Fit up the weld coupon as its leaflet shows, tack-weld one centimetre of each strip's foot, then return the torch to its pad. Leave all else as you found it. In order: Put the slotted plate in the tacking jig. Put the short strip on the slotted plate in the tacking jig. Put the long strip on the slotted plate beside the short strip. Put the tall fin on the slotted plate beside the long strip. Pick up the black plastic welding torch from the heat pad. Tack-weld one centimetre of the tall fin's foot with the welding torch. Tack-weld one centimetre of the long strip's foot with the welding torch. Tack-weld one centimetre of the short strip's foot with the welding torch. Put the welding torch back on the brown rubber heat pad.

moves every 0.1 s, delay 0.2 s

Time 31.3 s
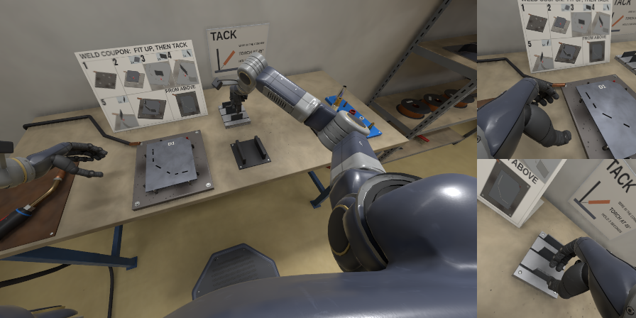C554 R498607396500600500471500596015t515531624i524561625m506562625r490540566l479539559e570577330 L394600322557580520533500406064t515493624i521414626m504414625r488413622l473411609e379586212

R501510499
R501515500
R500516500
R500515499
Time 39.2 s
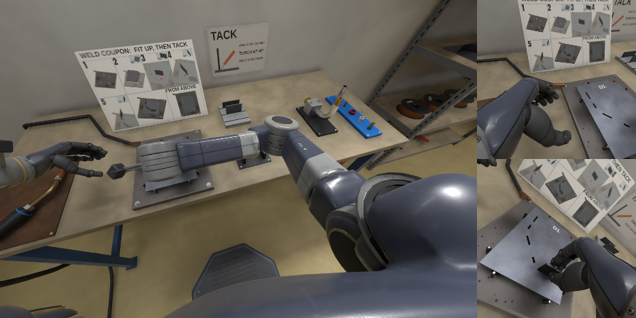C554 R451611325499600504471495596000t515540624i524554625m506554625r490542556l478542551e528579330 L394600322557580520533500406064t515493624i521414626m504414625r488413622l473411609e379585213

hold
R501499499
hold
hold
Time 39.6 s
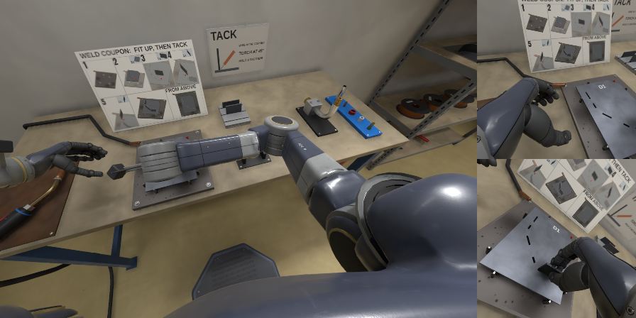C554 R451611325499600505471495596000t515540624i524554625m506554625r490542556l478542551e528580331 L394600322557580520533500406064t515493624i521414626m504414625r488413622l473411609e379585213

hold
R501500500t502510497i499494498m500495498
Rt500502499i500498499m500499499
Rt500499500i500501500m500501500
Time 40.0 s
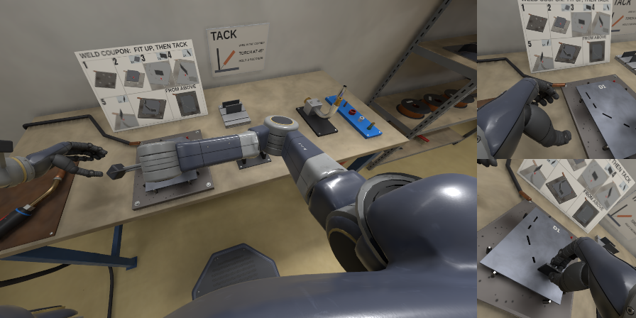C554 R451611324499600504471495596000t515540624i524554625m506554625r490542556l478542551e527579330 L394600322557580520533500406064t515493624i521414626m504414625r488413622l473411609e379585213

Rt500498500i500503500m500503500
Rt500497500i500504500m500504500
Rt500495500i500506500m500505500r500500501l500500501
Rt500493500i500507500m500506500r500500503l501498503
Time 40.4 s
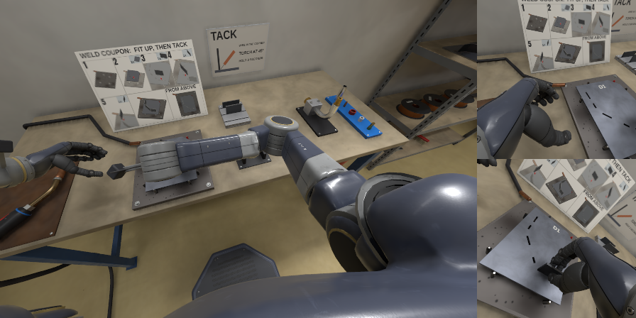C554 R451611325499600504471495596004t515537624i524556625m506556625r490542556l478542551e528580330 L394600322557580520533500406064t515493624i521414626m504414625r488413622l473411609e379585213

Rr500499504l501497504
Rm500503500r500498507l500499503
Rl501498503
Rr500500504l500500502
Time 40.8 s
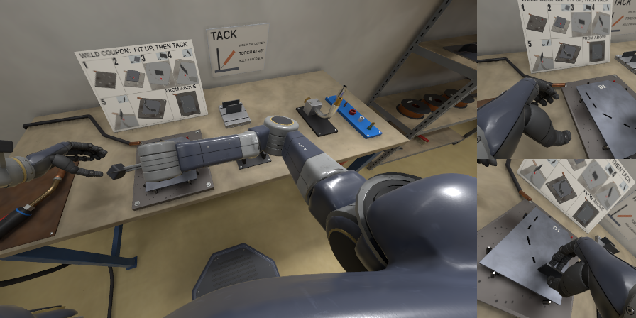C554 R451611325499600504471495596017t515531624i524563625m506562625r490542559l479539554e528580330 L394600322557580520533500406064t515493624i521414626m504414625r488413622l473411609e379585213

R501500499r500500502
Rr500500502l500500502
hold
R502496499
R502488499l500500501
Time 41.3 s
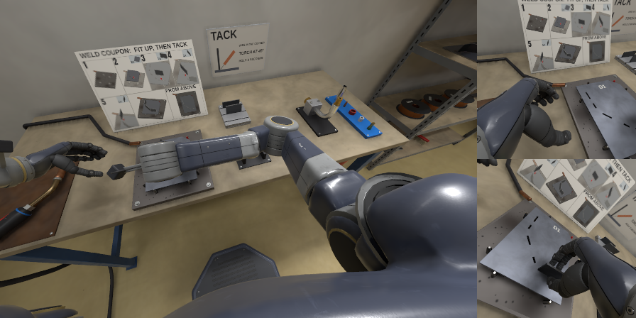C554 R451612325499600504471495596018t515530624i524563625m506563625r490540565l478539558e528580330 L394600322557580520533500406064t515493624i521414626m504414625r488413622l473411609e379585213

R502480502
R505476508
R509479518
R515488532e523492507
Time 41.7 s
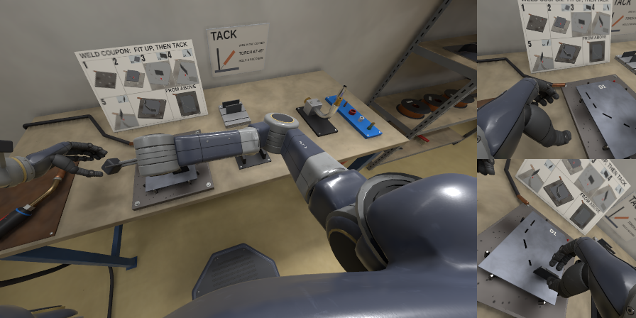C554 R451605325499600504471495596018t515530624i524563625m506563625r490540566l478539559e527578331 L394600322557580520533500406064t515493624i521414626m504414625r488413622l473411609e379585213

R519496542499500499500e531496507
R521499546e532499505
R520500546e531501503
R520499546e529499502
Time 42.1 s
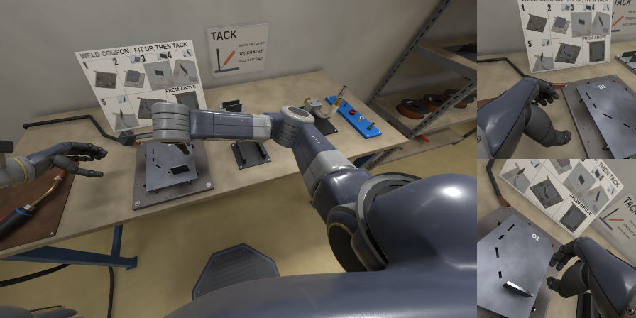C554 R457601341500600503471497596018t515530624i524563625m506563625r490540566l478539559e536575334 L394600322557580520533500406064t515493624i521414626m504414625r488413622l473411609e379585213

R521499545500500500500
R521499545499500500500
R521499546
R521499546
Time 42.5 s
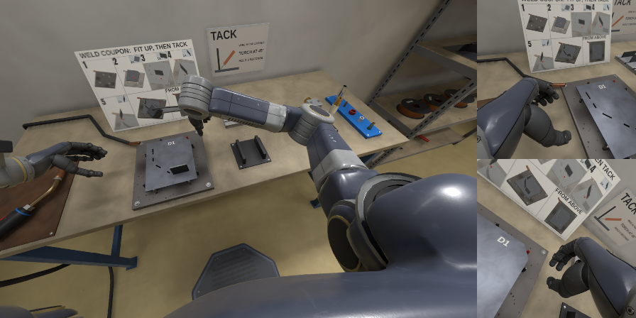C554 R466601361500600503471498596018t515530624i524563625m506563625r490540566l478539559e548574334 L394600322557580520533500406064t515493624i521414626m504414625r488413622l473411609e379585213

R520499546e512495500
R520499546500500501500
R521499546
R521499545500500500500
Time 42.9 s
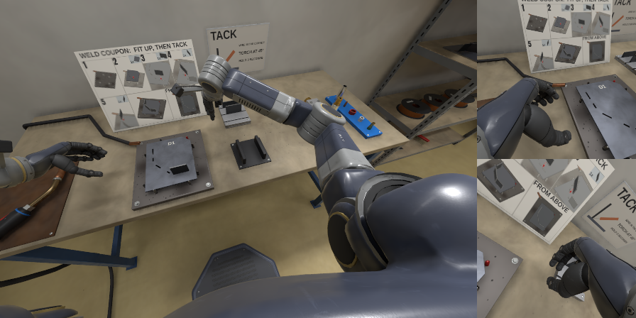C554 R475601382500600502471499596018t515530624i524563625m506563625r490540566l478539559e555573334 L394600322557580520533500406064t515493624i521414626m504414625r488413622l473411609e379585212

R521499545
R520499546500501500500
R519500544e488487504
R517503540500500500500
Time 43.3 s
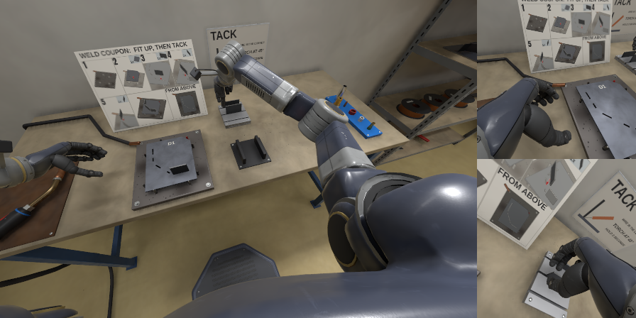C554 R484601403500600500471500596018t515530624i524563625m506563625r490540566l478539559e555571334 L394600322557580520533500406064t515493624i521414626m504414625r488413622l473411609e379585212

R515506533
R509512518
R503513506
R501508501
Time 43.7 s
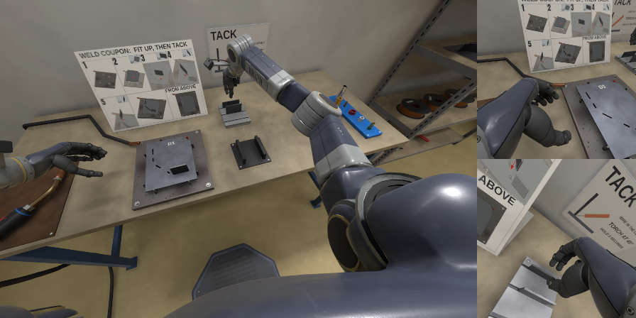C554 R490603419500600499471501596018t515530624i524563625m506563625r490540566l478539559e549567336 L394600322557580520533500406064t515493624i521414626m504414625r488413622l473411609e379585212

hold
hold
hold
hold
